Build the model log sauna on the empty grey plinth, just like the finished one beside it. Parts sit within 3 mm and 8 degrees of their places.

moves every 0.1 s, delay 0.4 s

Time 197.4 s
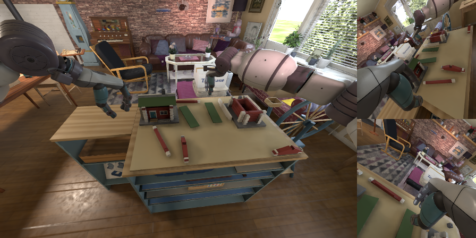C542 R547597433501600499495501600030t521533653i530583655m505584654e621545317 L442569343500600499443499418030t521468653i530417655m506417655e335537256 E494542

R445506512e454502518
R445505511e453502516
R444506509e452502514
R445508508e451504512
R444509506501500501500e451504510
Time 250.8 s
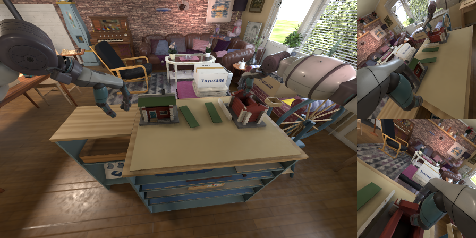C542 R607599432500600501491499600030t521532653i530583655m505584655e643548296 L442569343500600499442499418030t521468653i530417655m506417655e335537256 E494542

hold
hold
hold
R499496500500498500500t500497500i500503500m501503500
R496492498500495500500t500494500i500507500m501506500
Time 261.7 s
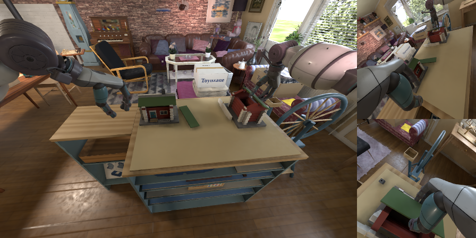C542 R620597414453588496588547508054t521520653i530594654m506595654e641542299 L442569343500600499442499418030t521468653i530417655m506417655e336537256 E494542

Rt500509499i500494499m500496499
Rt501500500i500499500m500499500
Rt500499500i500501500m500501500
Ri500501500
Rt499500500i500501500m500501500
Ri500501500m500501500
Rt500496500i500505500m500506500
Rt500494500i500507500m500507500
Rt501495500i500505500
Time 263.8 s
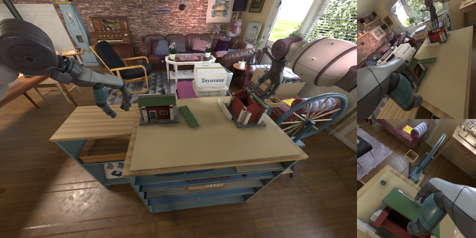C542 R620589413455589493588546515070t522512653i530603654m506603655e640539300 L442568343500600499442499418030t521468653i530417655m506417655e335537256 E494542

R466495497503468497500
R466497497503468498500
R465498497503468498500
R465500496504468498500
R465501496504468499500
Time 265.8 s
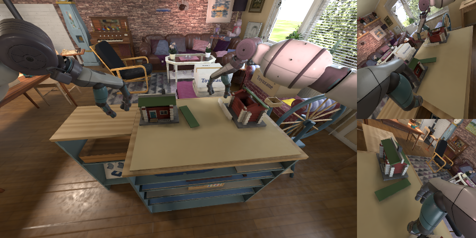C542 R555589407512599490428516568070t522512653i530603654m506603655e634545306 L442568343500600499442499418030t521468653i530417655m506417655e336537256 E494542

R464526496500468505500e468516521
R464532497500469504500
R465538497500470504500
R471540498499476503500
R479538499499484502500
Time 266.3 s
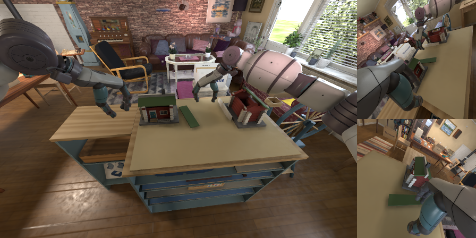C542 R535599405506600499401506513070t522512653i530603654m506603655e620555316 L442568343500600499442499418030t521468653i530417655m506417655e335537256 E494542

R487530499500491501500e482512506
R493522499e491507502
R497512500500499500500
hold
R500501500
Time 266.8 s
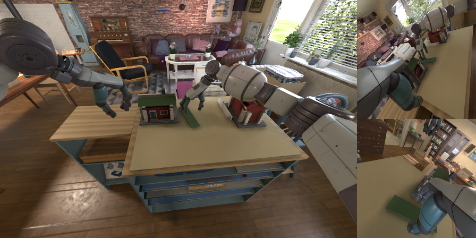C542 R521616404501600500404501473070t522512653i530603654m506603655e606564323 L442568342500600499443499418030t521468653i530417655m506417655e336537256 E494542

hold
hold
R500502495
R500505491
R501509490
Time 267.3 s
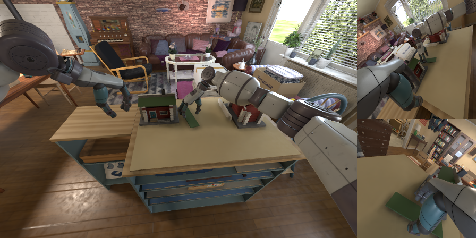C542 R519623404500600500405500469070t522512653i530603654m506603655e603567324 L442569343500600499442499418030t521468653i530417655m506417655e336537256 E494542

R501510492
R500510495
R500508499
R500506500
R500504500
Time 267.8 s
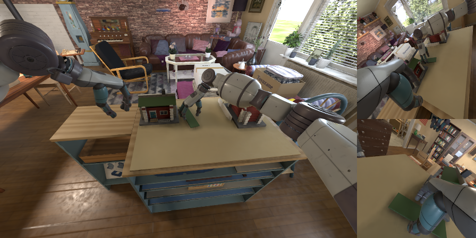C542 R519625401500600500405500469070t522512653i530603654m506603655e605568323 L442569343500600499442500418030t521468653i530417655m506417655e335537256 E494542

R500502500
hold
hold
Rt500504500i500496500m500496500
R499500500t500506500i500495500m500495500
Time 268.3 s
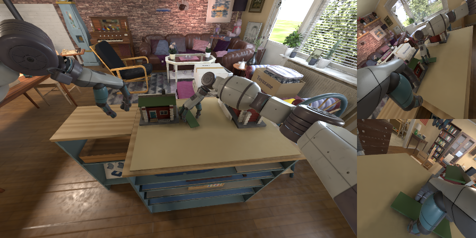C542 R519629400500600500405500469070t522512653i530603654m506603655e605570322 L442569343500600499442499418030t521468653i530417655m506417655e335537256 E494542

Ri500495500m500495500
R499500499t500504500i500495500m500495500
Rt500504500i500495500m500495500
Rt500499500i500495500m500495500
R500499500t500502500i500499500m500499500
Rt500510499i500496499m500498499
R500498500t501518498i500492499m500497499
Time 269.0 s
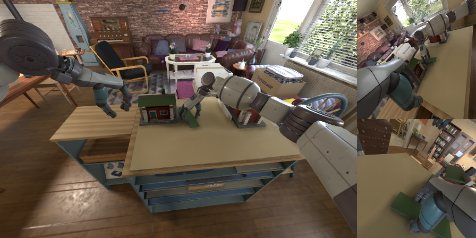C542 R519629400500600500405500469059t522518653i530597654m506597655e605570322 L442569343500600499442499418030t521468653i530417655m506417655e336537256 E494542

R500498500t501519498i500490499m500495499
R500496500t501519497i500488498m500493498
R500493500m500492498
R500490500
R500488500
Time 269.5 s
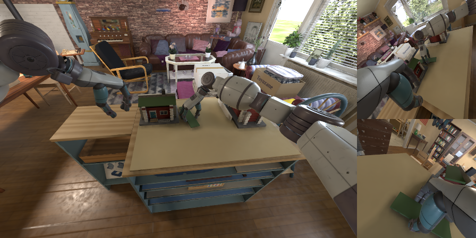C542 R519628400500600500405500469055t522520653i530595654m506595655e606570322 L442569343500600499442499418030t521468653i530417655m506417655e336537256 E494542

R500489500e502492501
R500491500
R500495500
hold
hold
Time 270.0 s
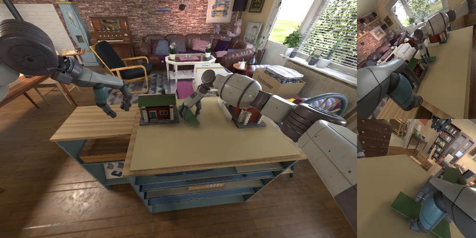C542 R519625400500600500405500469054t522520653i530594654m505595654e606569322 L442569343500600499442499418030t521468653i530417655m506417655e336537256 E494542

R501494500
R503487499500502500500
R509476499500508501500
R515470500500515502500
R522466502500523504500e536487482
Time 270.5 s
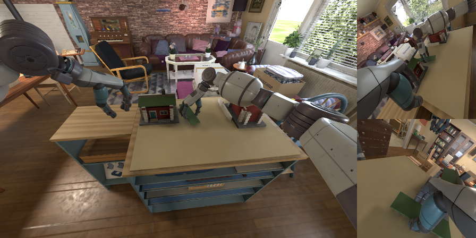C542 R519622400500600500405500469054t522520653i530594654m505595654e606567322 L442569343500600499442499418030t521468653i530417655m506417655e336537256 E494542

R526467504500529505500e542486476
R529471505500532505500e543488472
R529475505501533505500e541489470
R528479506502533505500e539489469
R527481506502533505500e536488469
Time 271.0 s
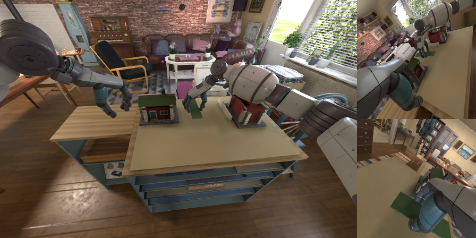C542 R527607400497600500400497499054t522520653i530594654m505595654e620561315 L442569343500600499442500418030t521468653i530417655m506417655e335537256 E494542

R527484505503533505500e532488470
R527484506504533505500e529487471
R527485506504533504500
R526487505504533503500
R525488506504533503500
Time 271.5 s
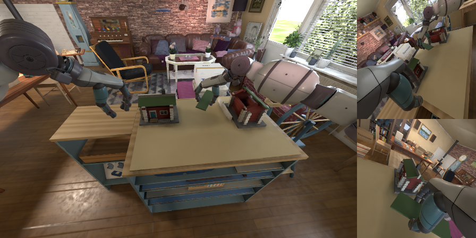C542 R541596403490599507417488555054t522520653i530594654m505595654e639555300 L442568343500600499442500418030t521468653i530417655m506417655e335537256 E494542

R525489506505533502500
R525490507505533501500
R524491507505533500500
R525492507505534500500e496502505
R524493508505534499500e492503510
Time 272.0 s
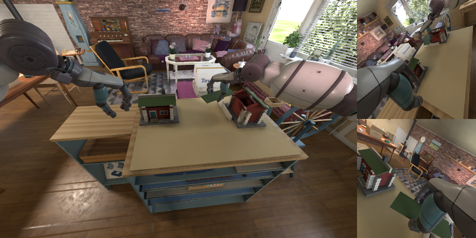C542 R553589407491598518457480588054t522520653i530594654m505595654e647551291 L442569343500600499442500418030t521468653i530417655m506417655e335537256 E494542

R524494508505534498500e487503516
R523495508505534497500e483504521
R524496508504534496500
R523496509504534496500
R523498509504534496500
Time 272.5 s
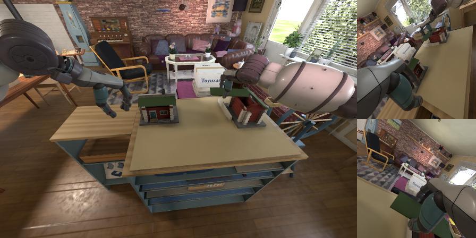C542 R566585410503596528513471595054t522520653i530594654m505595654e647552290 L442569343500600499442499418030t521468653i530417655m506417655e335538257 E494542

R523500509503534495500e469504530
R523502509502534495500e466502531
R522502509501533495500e465502530
R516505507501525495500e471503524
R509504505500517496500e481487518
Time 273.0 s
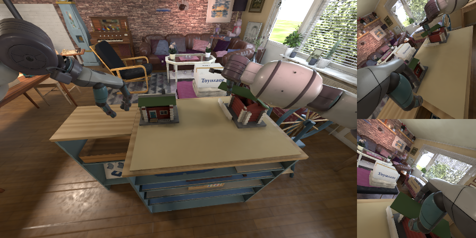C542 R580582414523593529562463569054t522520653i530594654m505595654e638555301 L442568343500600499443499418030t521468653i530417655m506417655e336537256 E494542

R506504503499512497500e487466515
R508501503500512498500e489453513
R508502503500511498500e486455513
R509505503500512498500e483461513
R512511505500516498500e475464516
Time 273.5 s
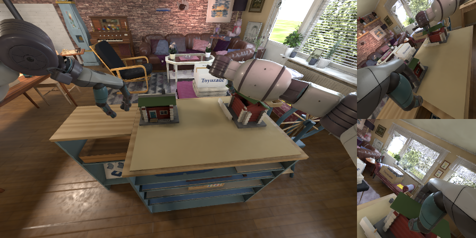C542 R589584417539591517583458536054t522520653i530594654m505595654e624554313 L442569343500600499442499418030t521468653i530417655m506417655e336537256 E494542

R514516506500518498500e470472518
R510516505500513498500e476487514
R504514502499507499500e486499508
R501507500
hold
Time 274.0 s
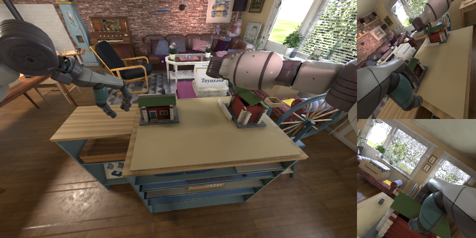C542 R595588419546589507588454512054t522520653i530594654m505595654e613531322 L442569343500600499442499418030t521468653i530417655m506417655e336537256 E494542

hold
R500500500
hold
R501501500
R502502500500500499500e497493501
